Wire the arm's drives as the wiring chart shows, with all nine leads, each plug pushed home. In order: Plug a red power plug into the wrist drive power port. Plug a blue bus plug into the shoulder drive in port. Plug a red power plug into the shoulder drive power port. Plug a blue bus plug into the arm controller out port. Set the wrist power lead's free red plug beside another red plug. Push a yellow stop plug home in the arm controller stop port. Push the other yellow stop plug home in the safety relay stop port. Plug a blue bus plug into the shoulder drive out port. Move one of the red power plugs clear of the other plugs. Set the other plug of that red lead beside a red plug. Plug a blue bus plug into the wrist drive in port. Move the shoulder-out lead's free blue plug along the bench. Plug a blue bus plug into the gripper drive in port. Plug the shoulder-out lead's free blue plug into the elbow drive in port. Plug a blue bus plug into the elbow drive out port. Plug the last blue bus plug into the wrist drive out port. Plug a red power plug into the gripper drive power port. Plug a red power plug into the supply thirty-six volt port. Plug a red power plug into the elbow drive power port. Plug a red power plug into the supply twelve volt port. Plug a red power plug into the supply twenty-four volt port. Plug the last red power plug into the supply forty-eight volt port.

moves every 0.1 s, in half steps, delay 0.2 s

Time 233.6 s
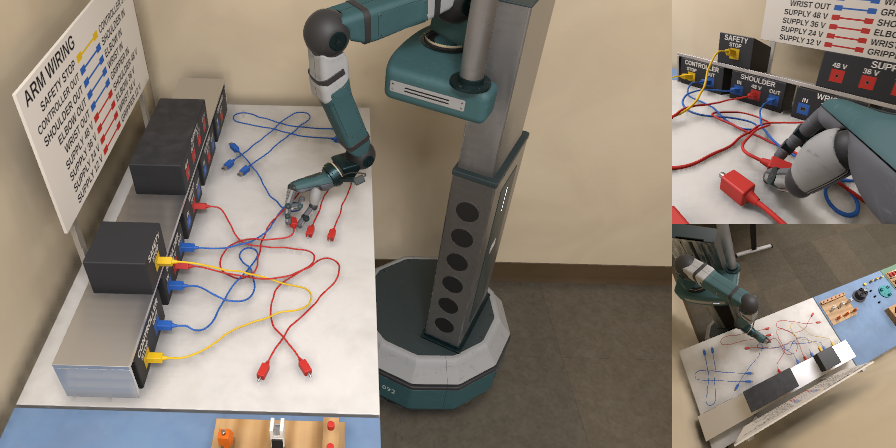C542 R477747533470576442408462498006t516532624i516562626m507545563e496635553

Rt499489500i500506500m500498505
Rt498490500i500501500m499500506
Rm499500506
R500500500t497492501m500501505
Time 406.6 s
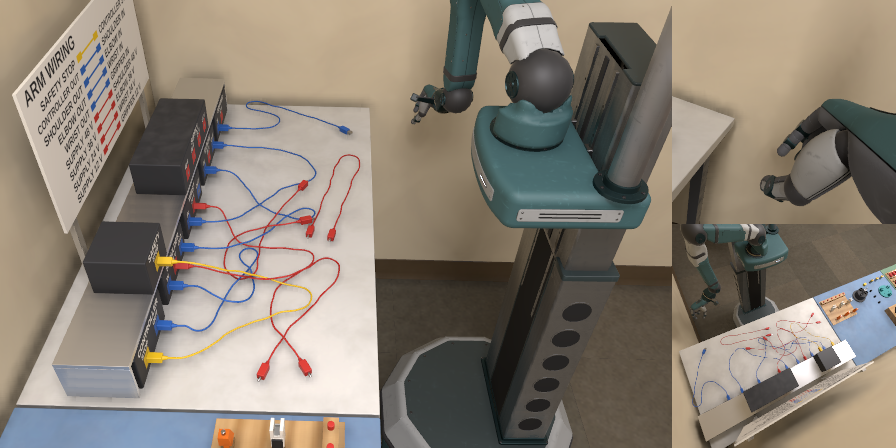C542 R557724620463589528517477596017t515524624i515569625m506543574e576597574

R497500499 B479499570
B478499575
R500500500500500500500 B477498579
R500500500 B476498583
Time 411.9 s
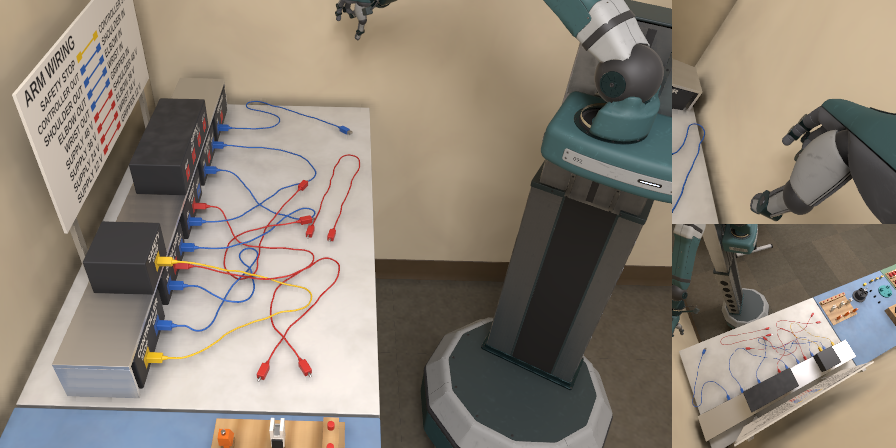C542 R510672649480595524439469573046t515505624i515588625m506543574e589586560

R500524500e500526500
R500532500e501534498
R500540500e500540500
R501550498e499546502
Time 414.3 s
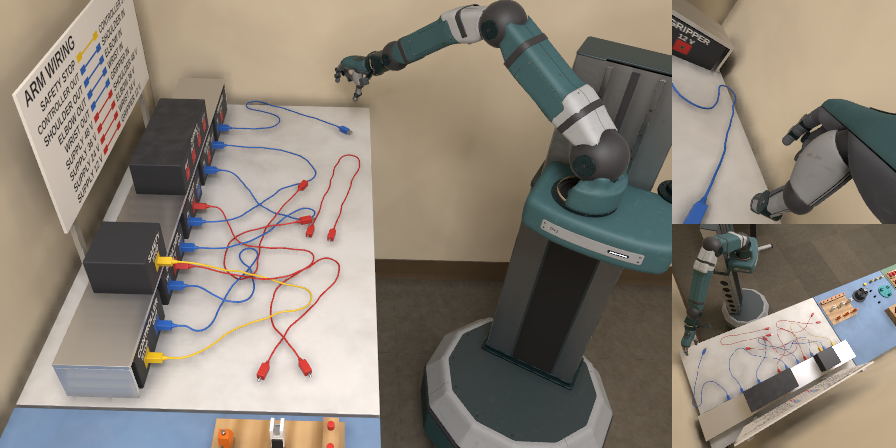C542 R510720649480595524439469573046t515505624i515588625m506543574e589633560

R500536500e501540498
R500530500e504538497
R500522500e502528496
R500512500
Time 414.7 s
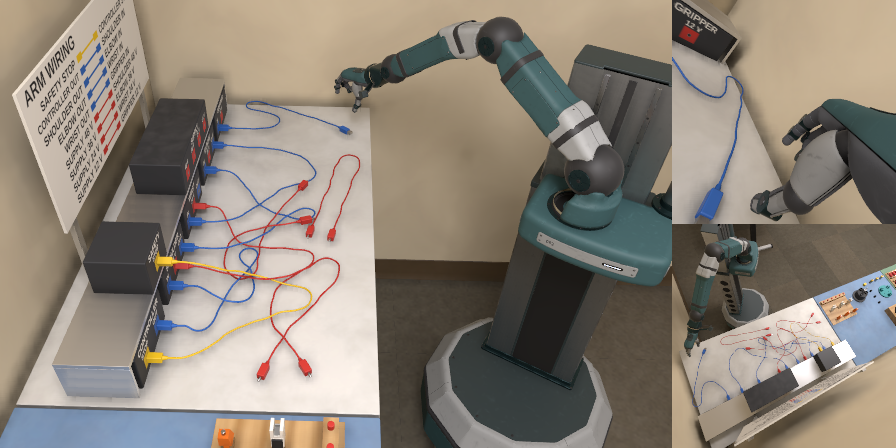C542 R510729649480595524439469573046t515505624i515588625m506543574e589642560

hold
hold
hold
hold
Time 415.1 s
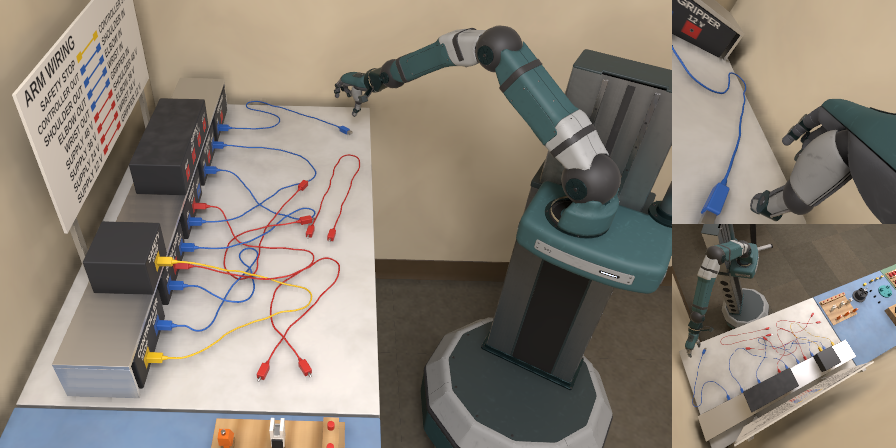C542 R510732649480595524439469573046t515505624i515588625m506543574e589646560

R502524496
R503548495
R502558496
R497554496
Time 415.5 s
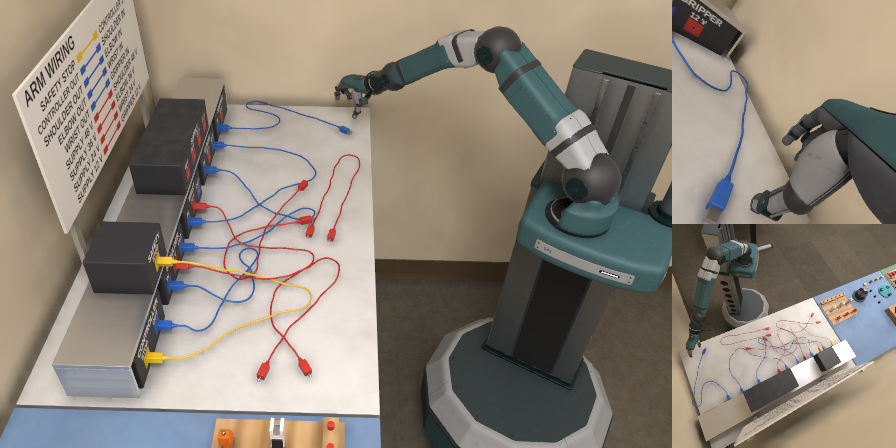C542 R510735648480595524439469573046t515505624i515588625m506543574e589646560

R484536483500496500500
R469516469500494500500
R461504462500492500500
R456500462500492500500
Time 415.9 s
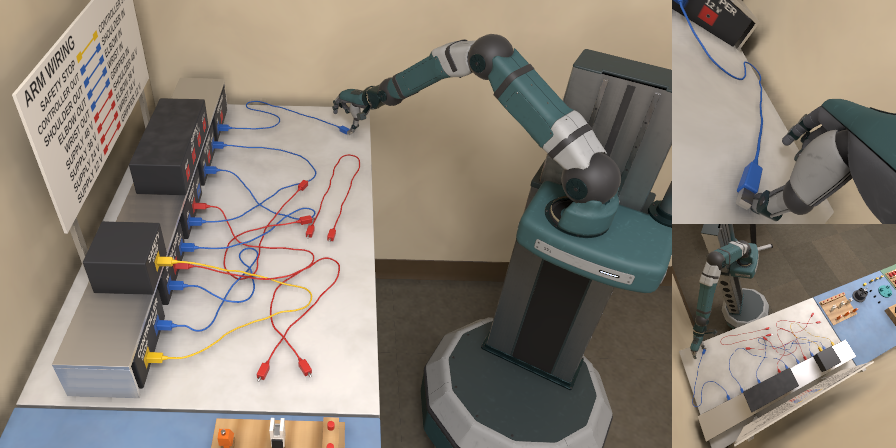C542 R508745646480595523438469572046t515505624i515588625m506543574e586651562

R452500467500492500500
R447500471500492500500
R447500480500492500500
R447498485500494500500
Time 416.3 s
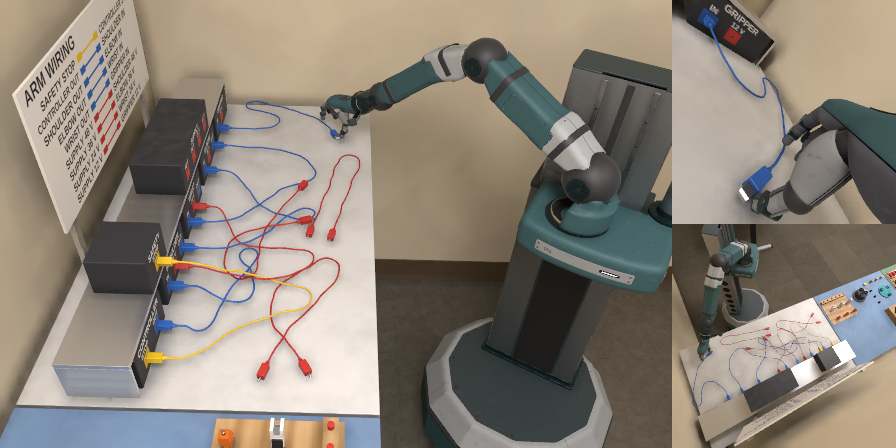C542 R499745638479595522433469568046t515505624i515588625m506543574e583652559

R460484491500496500500
R476474495
R490478497
R498492499500500500500
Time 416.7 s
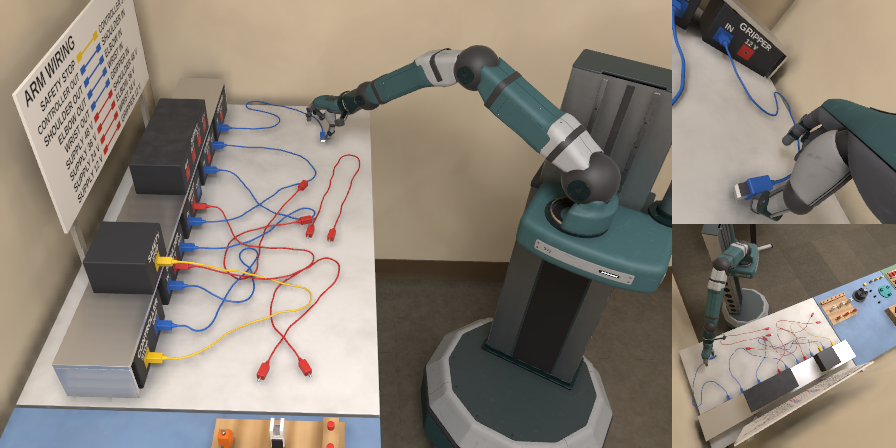C542 R489743636478595521430470565046t515505624i515588625m506543574e579656557

R500500500
hold
R501498498501498498500t500506500i500494500
R504490497509486482500t500512500i500488500
R509482496515472465500t500512500i500488500
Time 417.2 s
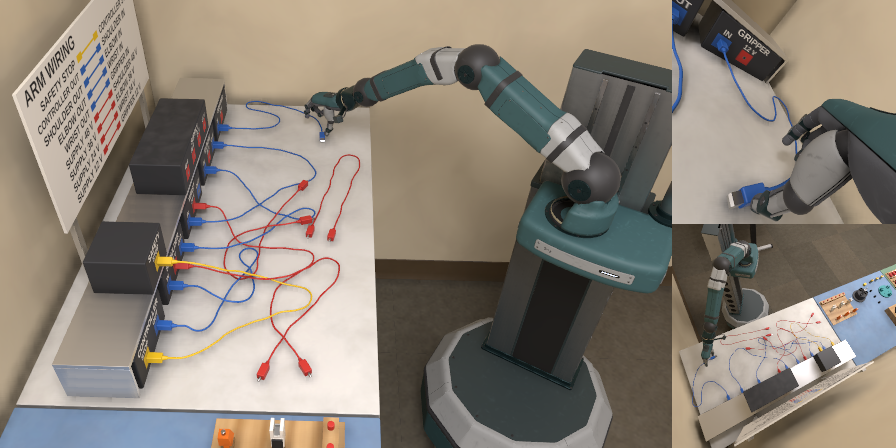C542 R489741635478595521430470565046t515505624i515588625m506543574e579655557

R512476495519466458500t500511500i500488500
R513476496517464457500t500509500i500495500
R513476496516462459500t500507500i500495500
R512478495514464462500t500502499i500494499
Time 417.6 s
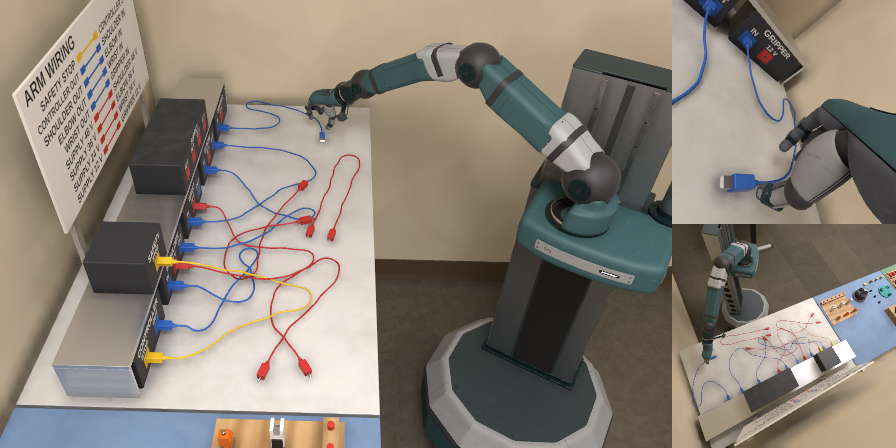C542 R491738635493596528415480549027t515517624i515575626m506543574e579653556

R509486496510476476500t501515496i502479495m500500497
Rt501505499i501493499m500500499
Rt502517496i502486496m500500498
Rt500493502i499511502m500500502
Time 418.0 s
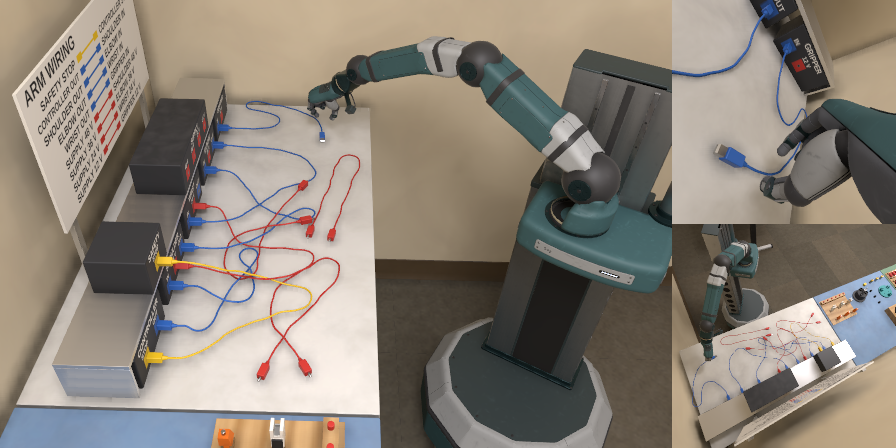C542 R494734635509592538403499526014t515525623i516565624m506543574e579652555

R498504499t499492502
R494522490500498500500i498512503
R490540484501496498500
R490552484501496498500
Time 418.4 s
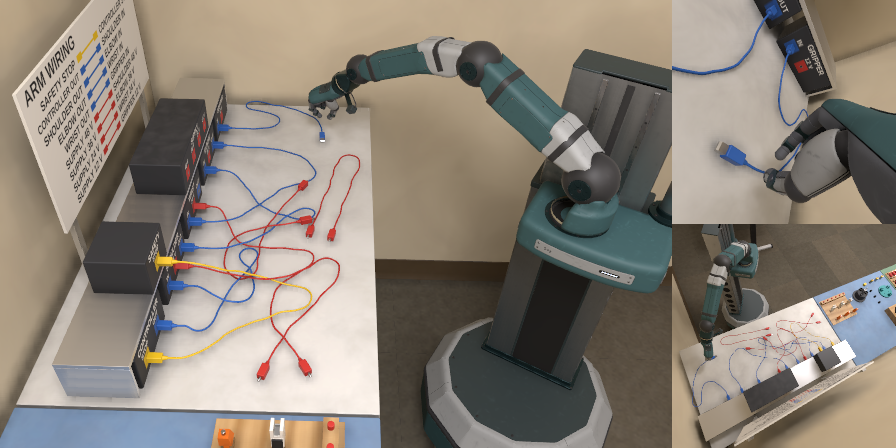C542 R494734634509592538403499525010t516529623i516565624m506543574e579652555

R493552487501496498500
R495544493
R497534496
R500518500
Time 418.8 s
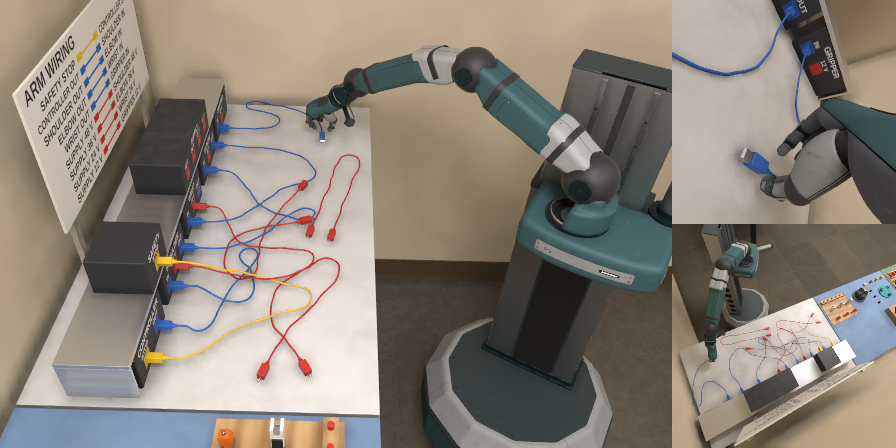C542 R492744632509592539403500522017t515524624i515570626m506543574e577656555

hold
hold
hold
Rt500505500i500494500
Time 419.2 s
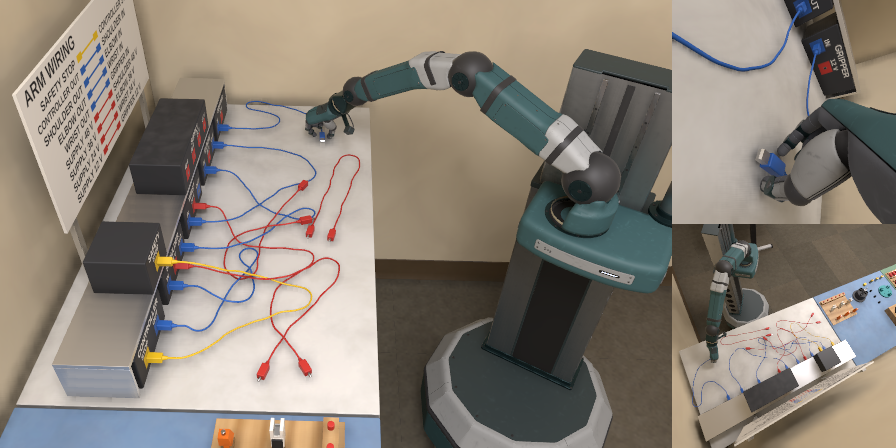C542 R492748631509592539402500522018t515524624i515570626m506543574e576659556

hold
Rt500505500i500494500
Rt500504500i500494500
Rt500504500i500494500
Ri501494500
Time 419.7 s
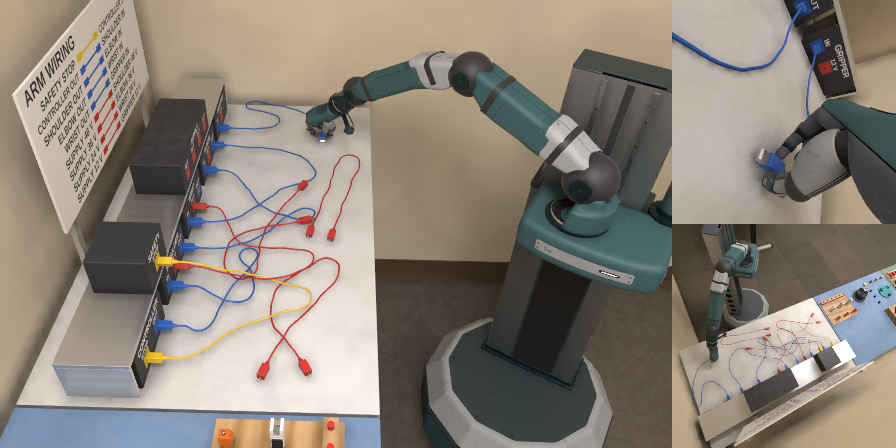C542 R492748631509592539402500522010t515529624i515564626m506543574e576659556

Rt500499500i500497500
Rt500503499i501495498m500500499
Rm500500497
Rt501507499i501495499
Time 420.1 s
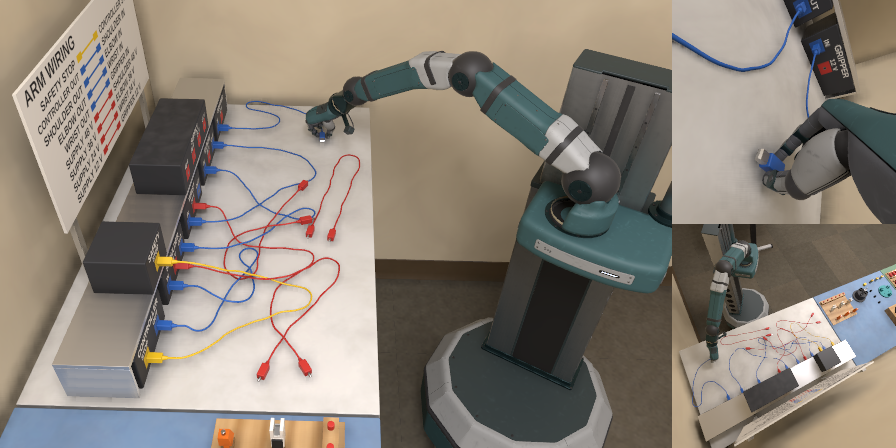C542 R492748631509592539402500522007t515530625i515560626m506543574e576659556

Rm500500497
Rt500505499m500500497
R498500499492508503500m500500497
R492500498481522506500
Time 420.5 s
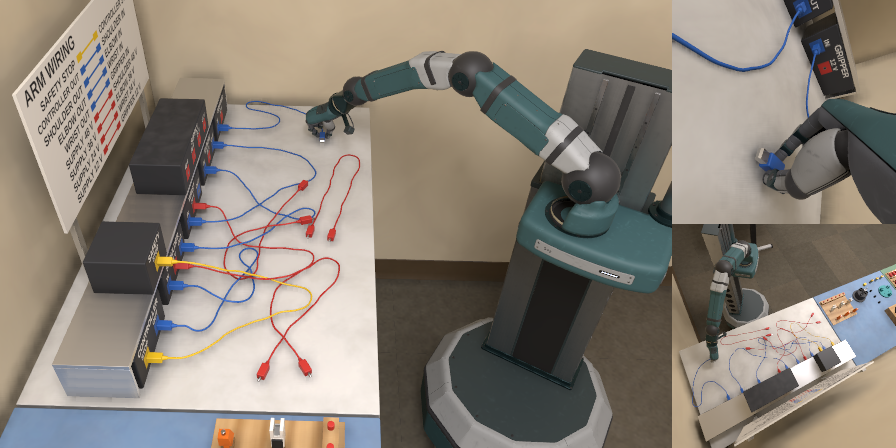C542 R492748631509592539402500522005t515531625i516559626m506544571e576659556

R489500499472532511500
R491500500471536512500
R496500500470538514500
R496502500472540515500
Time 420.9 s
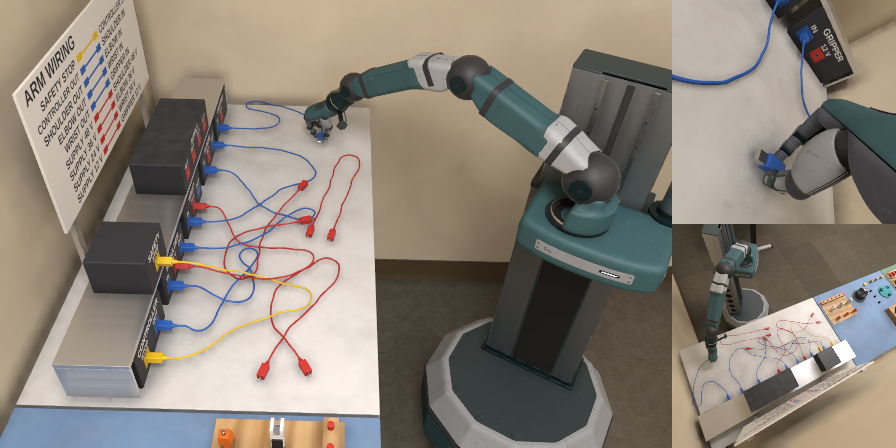C542 R490748630509597524408500538005t515531624i516559626m506544569e575661557

R497502501476540517500
R497502501477540520500
R498502499478542520500
R500504500479540523500
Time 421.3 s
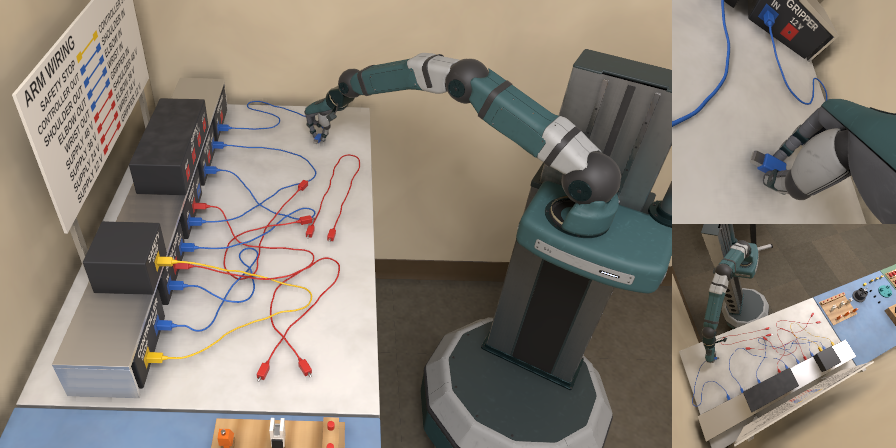C542 R489748630502600502423500564005t515531624i516558626m506544569e575664558

R501504498481540524500t502505499
R501504498483540525500
R501504498484538528500
R502506496485538530500
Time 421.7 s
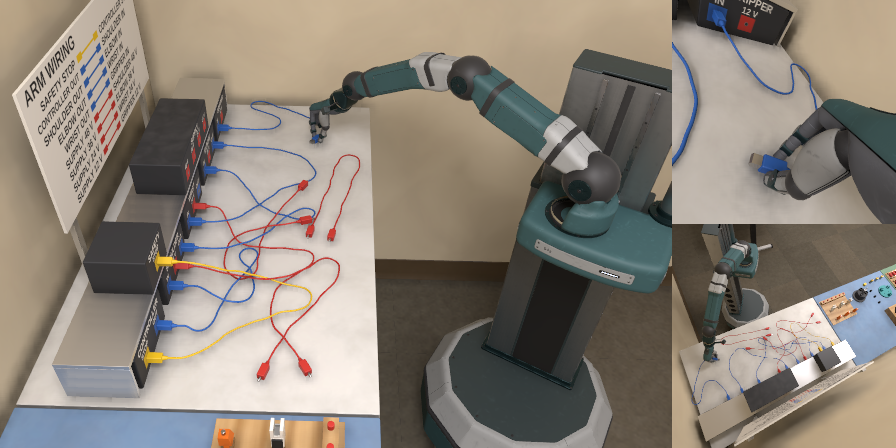C542 R488748629483598489445500584005t514531624i516558626m506544569e576662558

R504506497487536534500
R504508496489534535500
R503508495490532538500
R503508495491530540500
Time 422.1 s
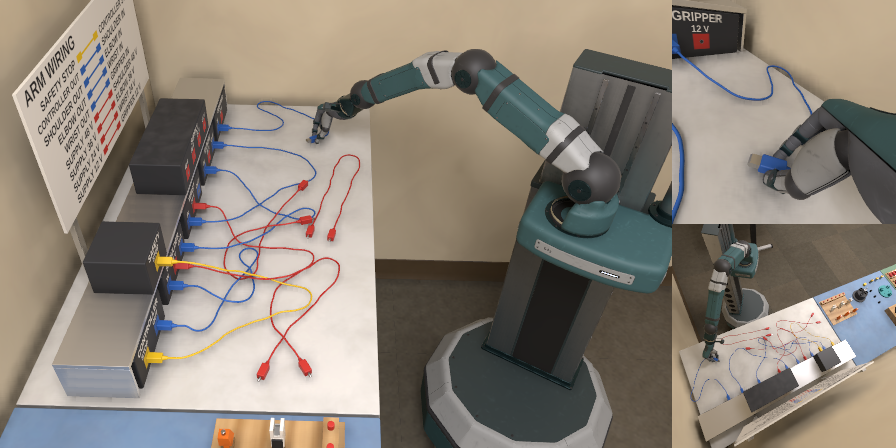C542 R488748629458590487470500596005t515531624i516559626m506544569e578658558

R503510495494526542500
R503510495498524544500
R503512495499522547500
R503512495498518548500
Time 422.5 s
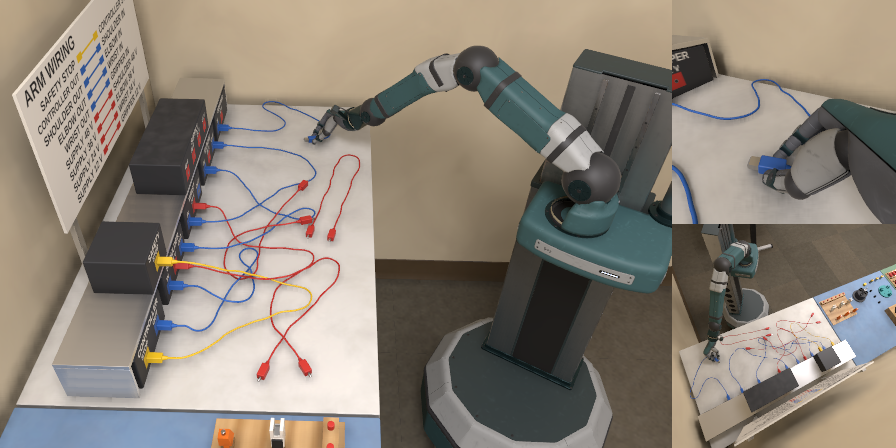C542 R487748628431572494491500600005t516531624i516559626m506544569e578656557

R503508495501512538500
hold
hold
R500502500500500500500
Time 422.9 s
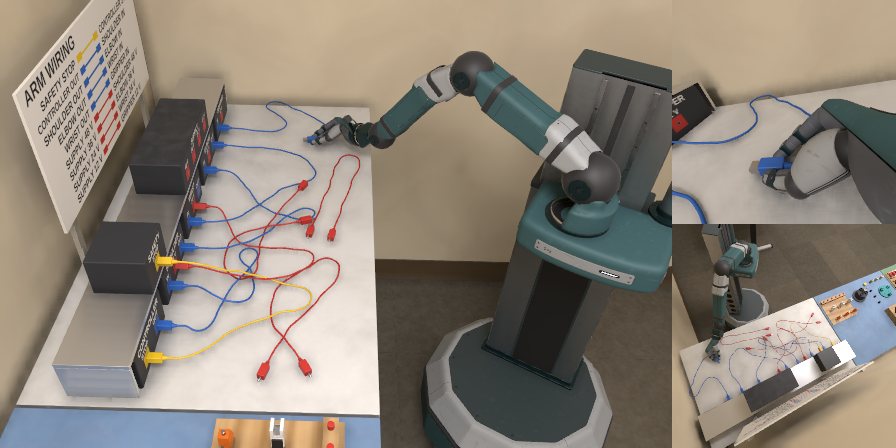C542 R487749627413549502503500600005t516531624i516559626m506544569e577660558

hold
Rt501512497i502488496
Rt502523492i504478490m500500499
R499488497t503533485i506468483m500501498
R499468493t503530487i506472486m500500497
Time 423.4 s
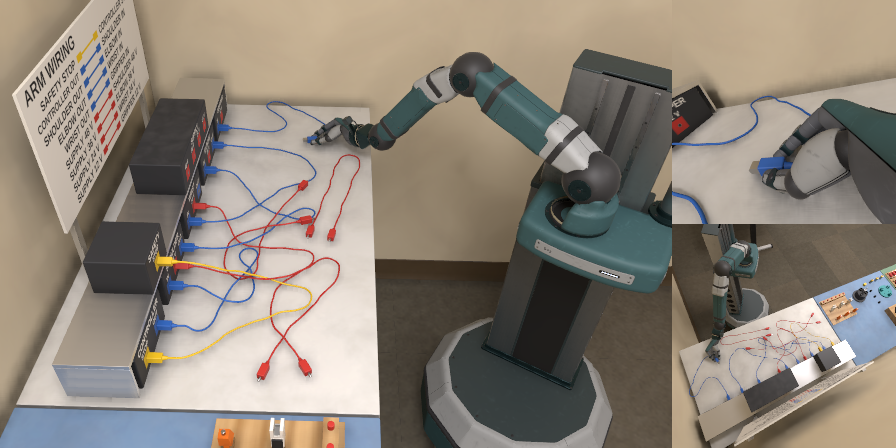C542 R487749627413549502503500600004t516532624i516558626m506544569e577660558

R499450488t503532486i506471485m500500497
R499446488500498500500i506470484m500500497
R498460490t503532485
R498478495m500501498
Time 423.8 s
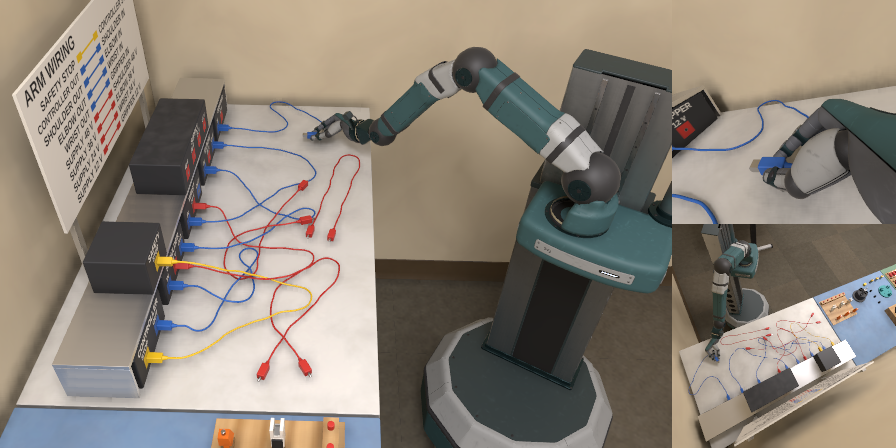C542 R487743626413548502502500600003t516533624i516557625m506544566e578655556

hold
hold
hold
hold
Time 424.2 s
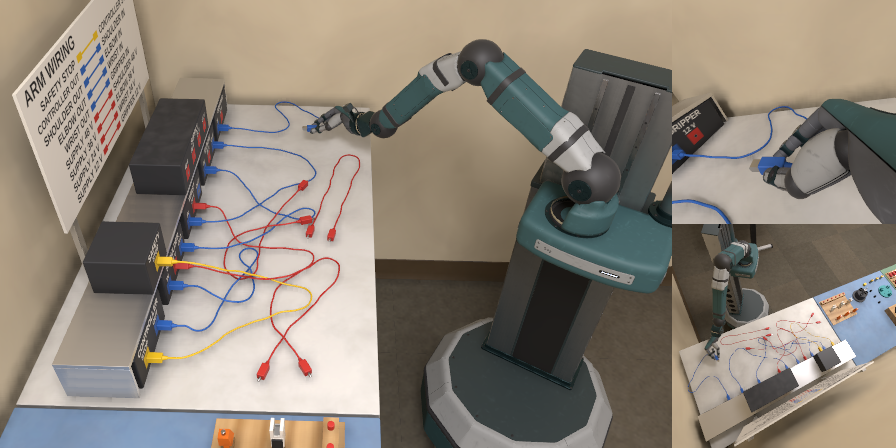C542 R487738624413549501502500600003t516533624i516557626m506545563e579651555

R517482515499504502500
R535462529498508504500
R545450539497510505500
R549450540497512505500
R542456537498510504500
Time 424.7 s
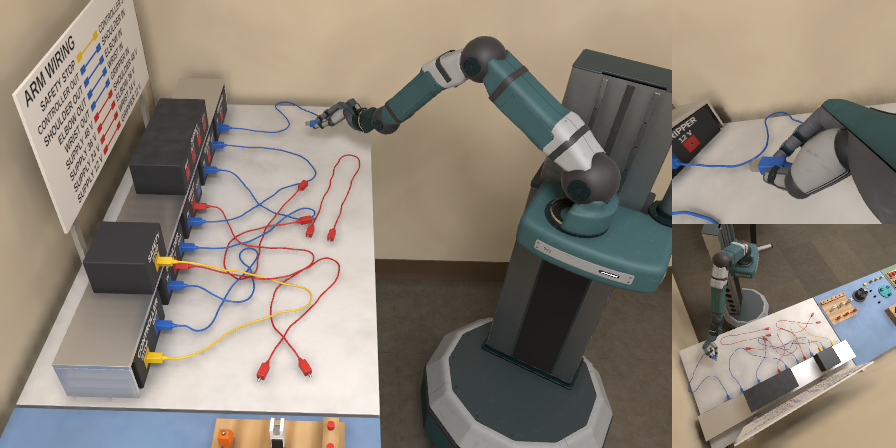C542 R490734628412548504505501600003t516533624i516557626m506545563e582648555

R535466529499508502500
R519480516
hold
hold
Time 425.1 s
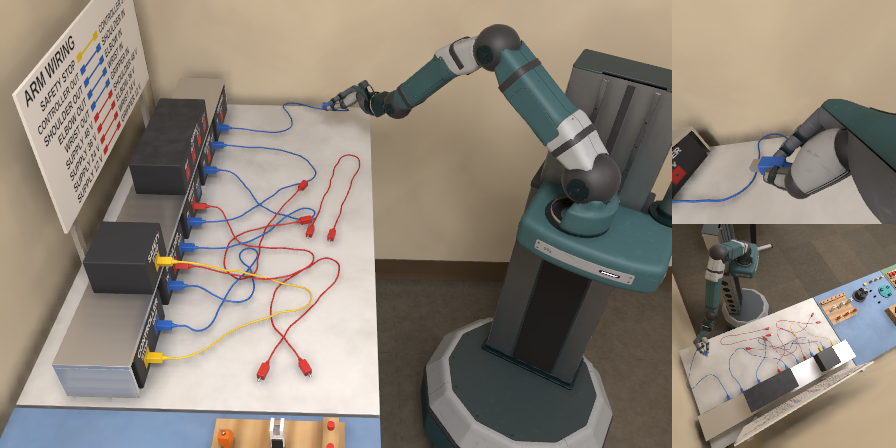C542 R499725635411545509512503599003t516533624i516557626m506545563e587642555

hold
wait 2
B501500500
B507500501
B517500503
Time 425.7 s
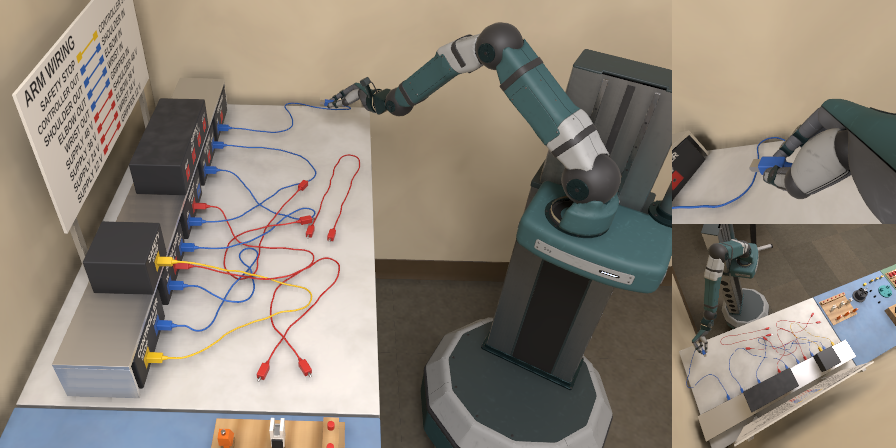C542 R500724636411545510512503599003t516533624i516557626m506545563e588642555

B528500504
B537500505
B546500507
Ri506469483 B553500508
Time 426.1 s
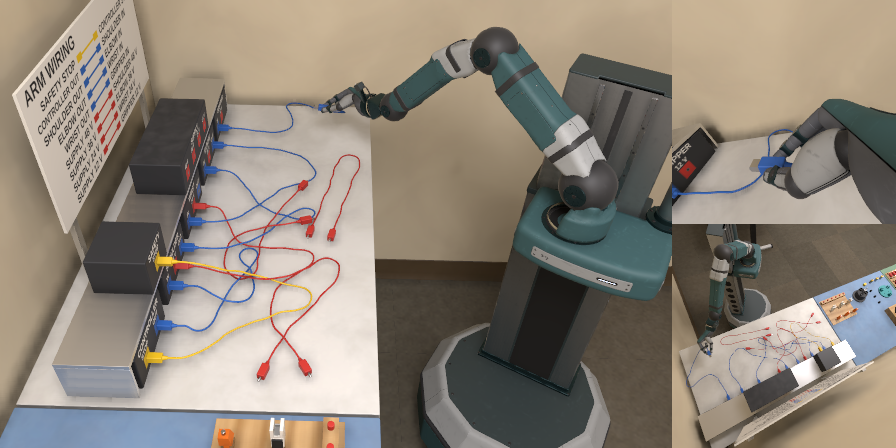C542 R494724628411545509512503599003t516533624i516557626m506545563e584642549

B560501509
B564501510
B568501509
B570500509
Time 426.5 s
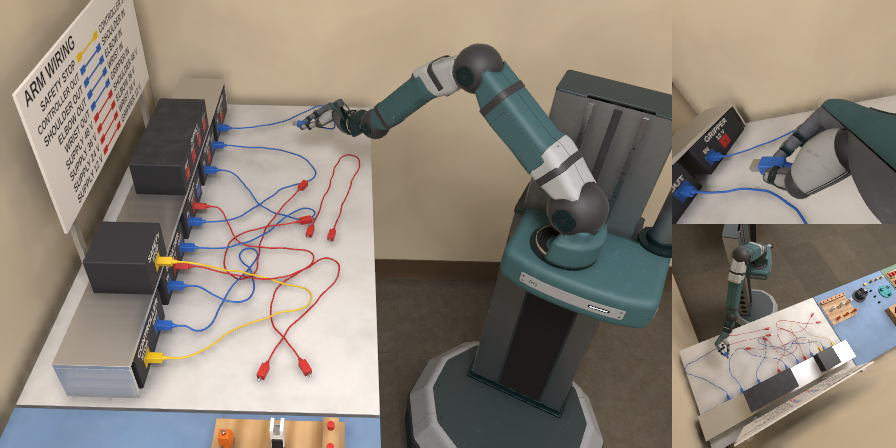C542 R479724604411545507509503600003t516533624i516557626m506545563e572642529

B570501510
B568501511
B566501510
B561500508
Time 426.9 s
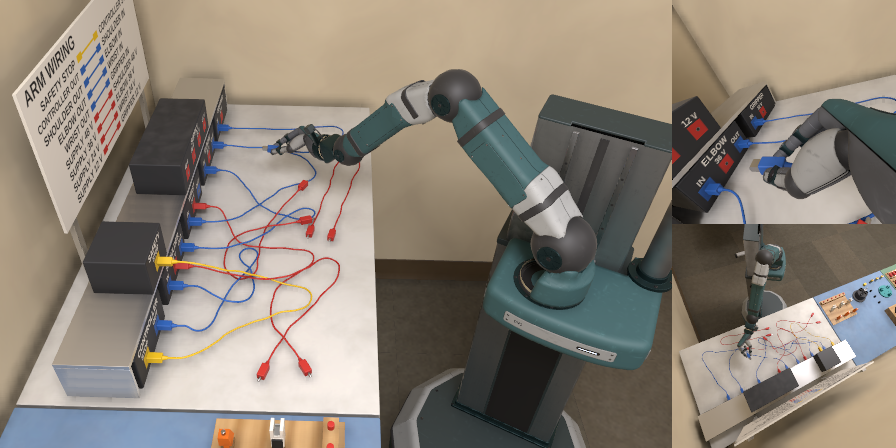C542 R461724573411545504506503600003t516533624i516557626m506545563e556642502

R502500501 B556500507
B548500507
B540500507
R502500501499500502500 B531500505
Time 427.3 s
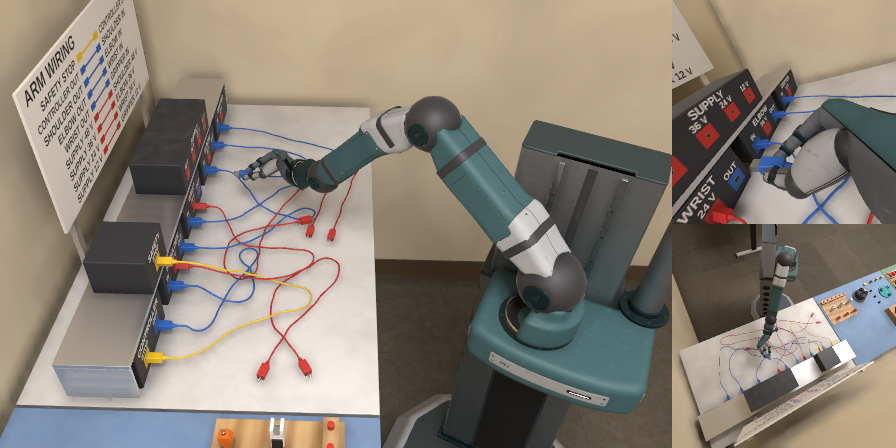C542 R447724548411545502504502600003t516533624i516557626m506545563e543642477

B521500504
B511500502
R501500503
hold
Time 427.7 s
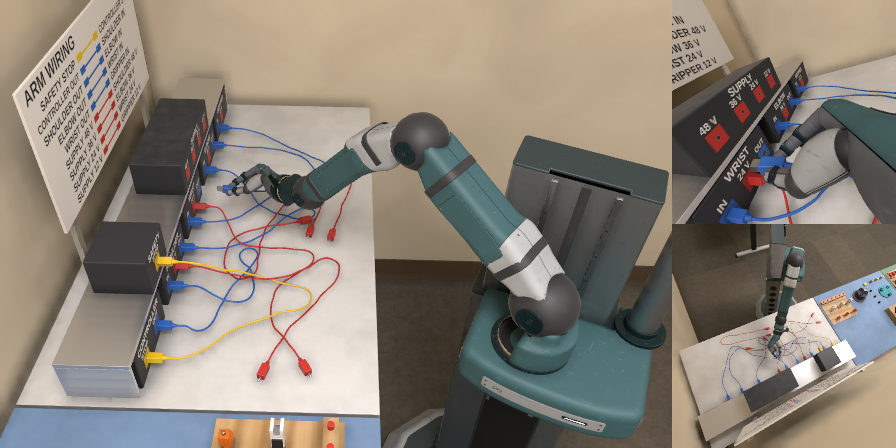C542 R440724535411545501503503600003t516533624i516557626m506545563e536642464

hold
hold
E497500
E479500
E449500
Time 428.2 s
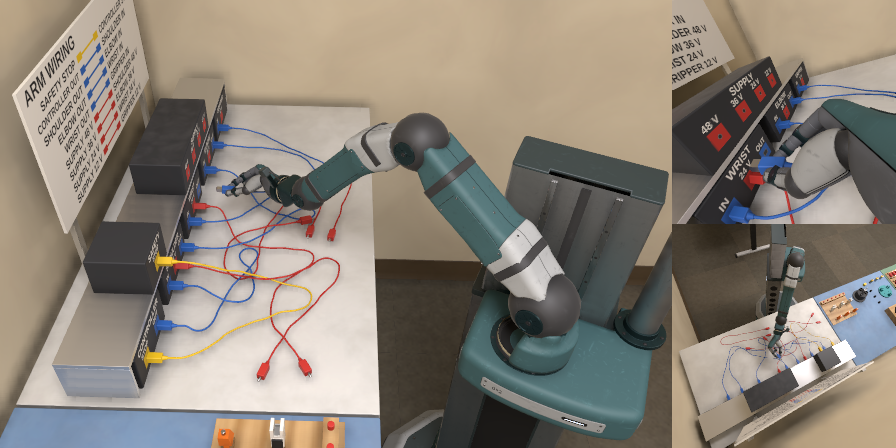C542 R440724535411545501503503600003t516533624i516557626m506545563e536642463

E415500
E391500
E383500
E395500
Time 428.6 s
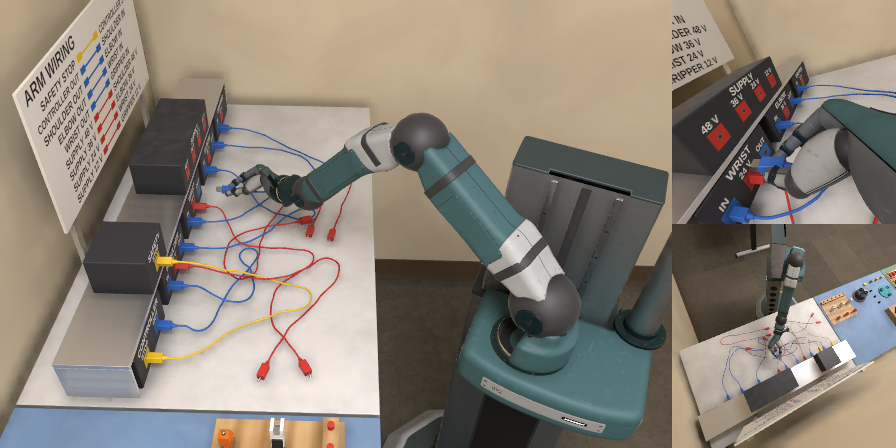C542 R440724535411545501503503600003t516533624i516557626m506545563e536642463

E424500
Rt502531486
hold
hold
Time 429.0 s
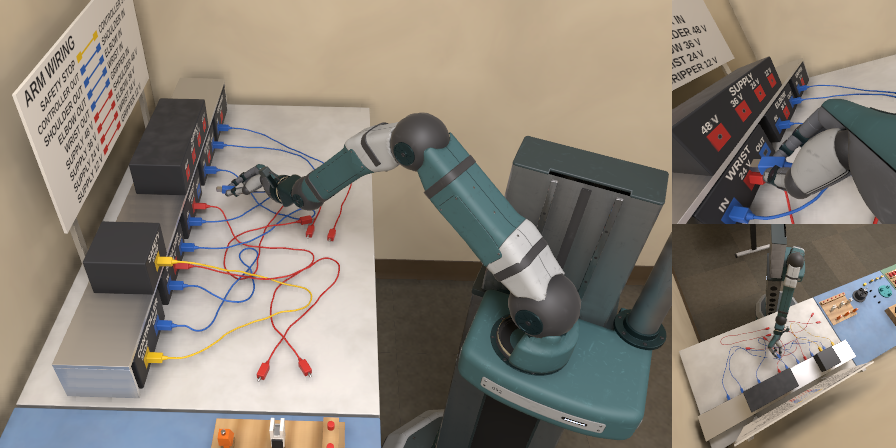C542 R440724535411545501503503600003t516533624i516557626m506545563e536642463

hold
hold
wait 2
R492516521500502500500
R483534544500504500500
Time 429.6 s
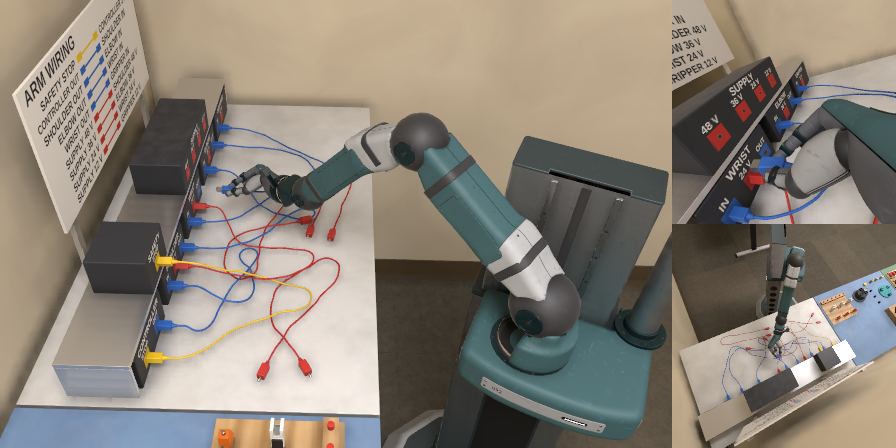C542 R440724535411545501503503600003t516533624i516557626m506545563e536642463

R475550563500504500500
R474552570500506502500
R478550569500506502500
R481544563
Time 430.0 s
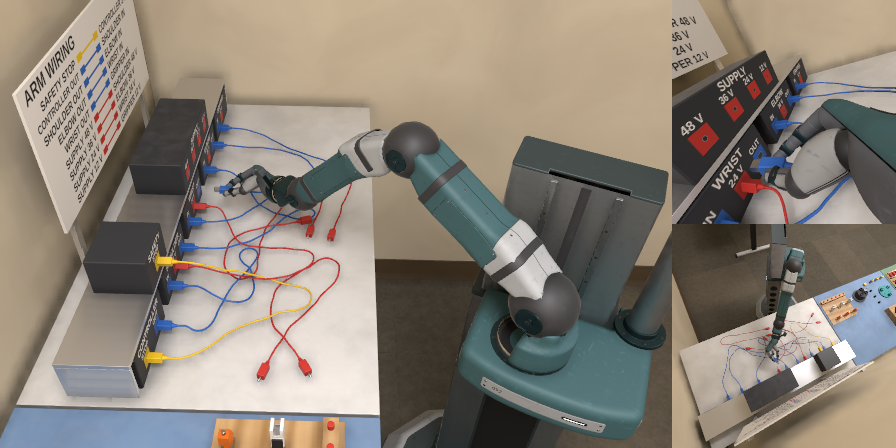C542 R436730543411545503504503600003t516533624i516557626m506545563e532651468

R486538550500504502500
R491528539
R497514525
R501504510
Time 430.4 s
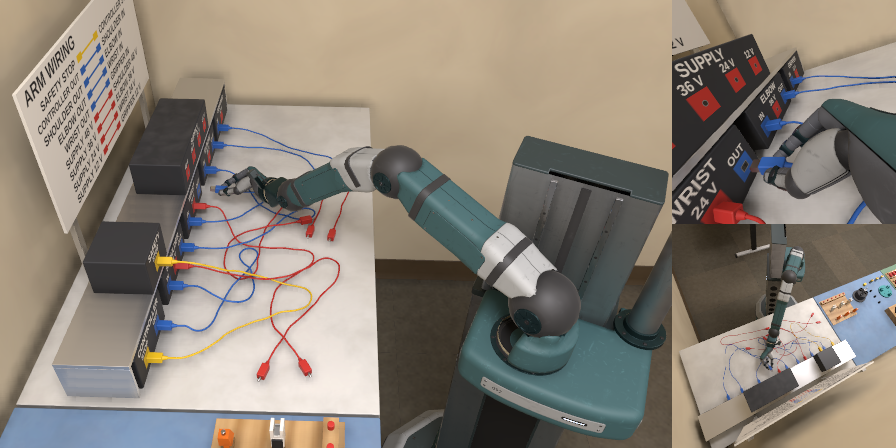C542 R431740555410544505507503600003t516533624i516557626m506545563e529667474

R502500502500500500500
hold
R498502502
R486510502498500500500
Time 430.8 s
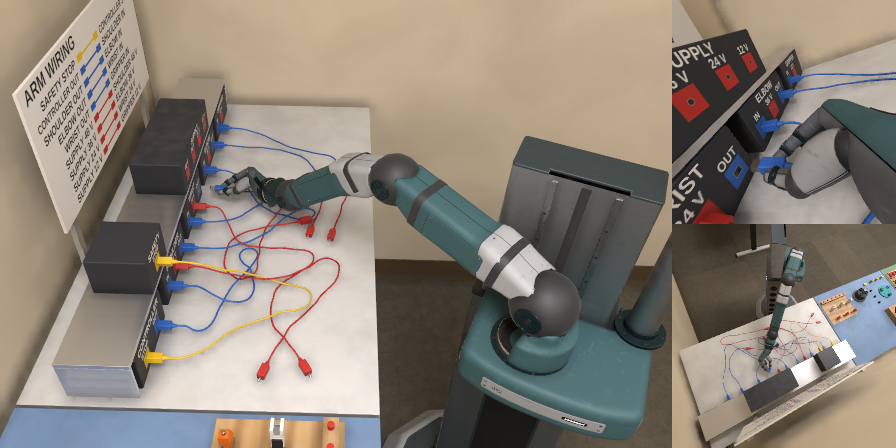C542 R430742558410544506508503600003t516533624i516557626m506545563e529671475

R474516503496500502500
R472514501498498502500
R476504501
hold
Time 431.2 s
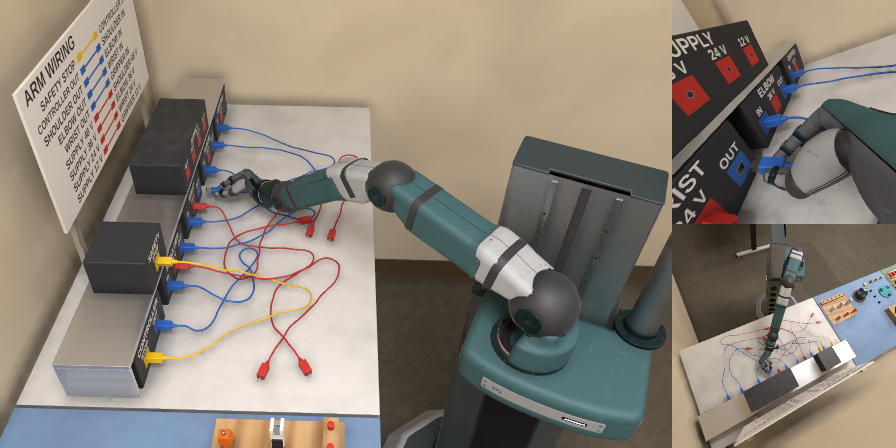C542 R427744558410543505508505600003t516533624i516557626m506545563e527675476

R496498500
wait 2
R498500498
R496500498
R494500499
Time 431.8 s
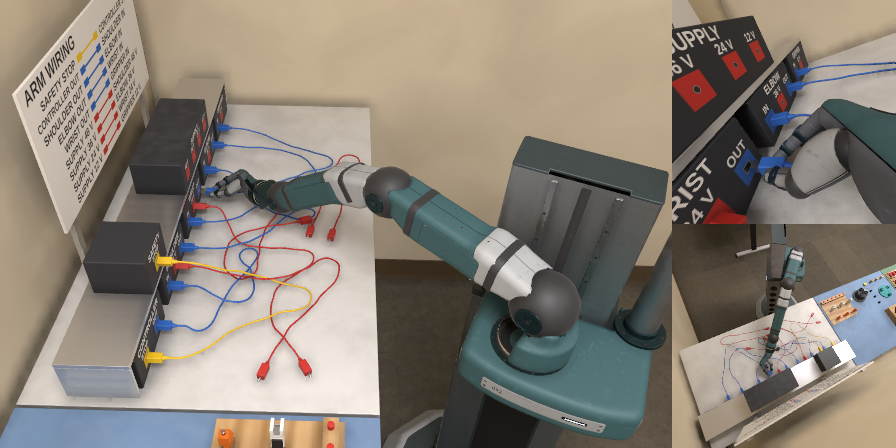C542 R424744559410543504507505600003t516533624i516557626m506545563e526679475

R492500499
R492500501500500500500
R494500501
R494496499
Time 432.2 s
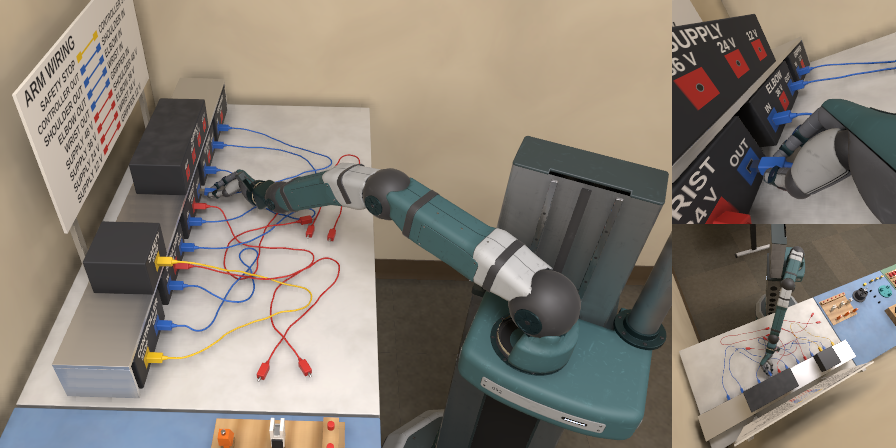C542 R423745558410543504507505600003t516533624i516557626m506545563e526680475

R494494497
R494494497500500500500
R496494496
R496494496
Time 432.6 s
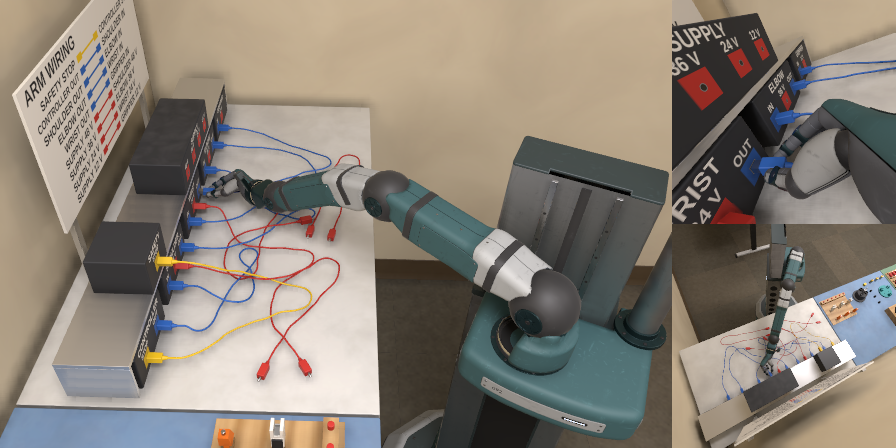C542 R422744558410543504506505600003t515533624i516558626m506545563e526681475

hold
hold
R491496495500500502500
R487494491500498502500
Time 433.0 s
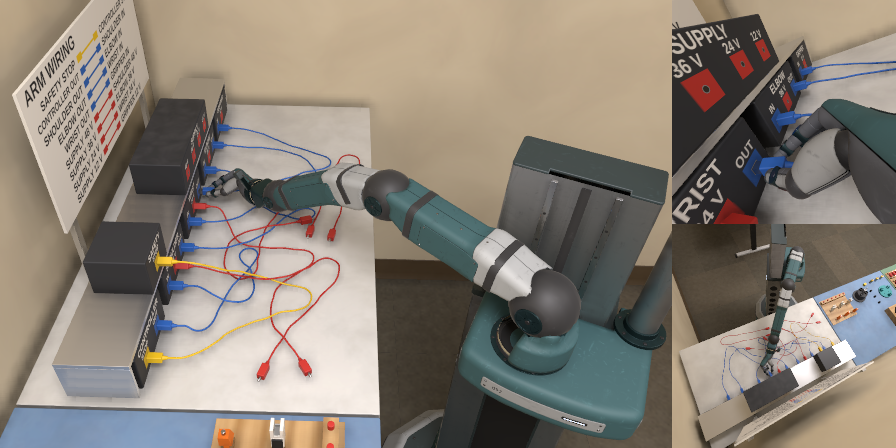C542 R422744558410543503506505600003t515534624i516558626m506545563e526680475

R483496492
R479496492
R479498492
R479496490500498502500
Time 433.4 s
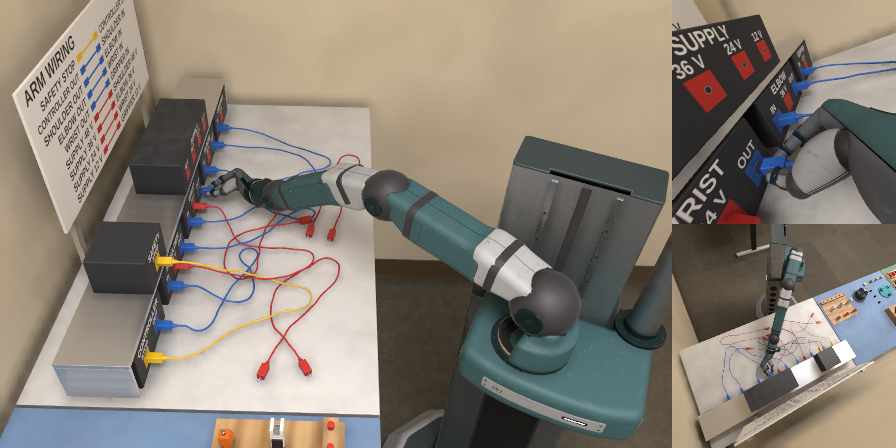C542 R421743558409542503506505600003t514534624i516558626m506545563e525681475

R475498491
R473498491
R475498493500498500500
hold
